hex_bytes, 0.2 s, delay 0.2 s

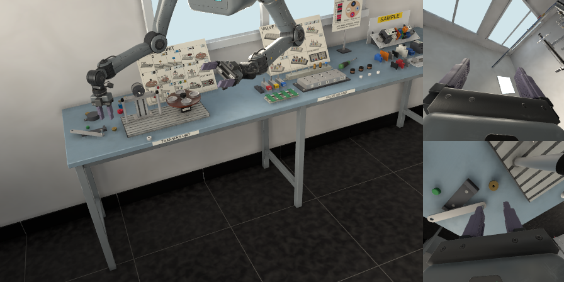R -609 953 1752, 3 100 -5, 98 -3 -19, 41. L -51 629 1420, -67 -28 -69, 57 40 -71, 94. Base. Camera 1871, -5 55 84, 100 9 0

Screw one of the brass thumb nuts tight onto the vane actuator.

85882F8A882684275E912800800800800800800000800800800
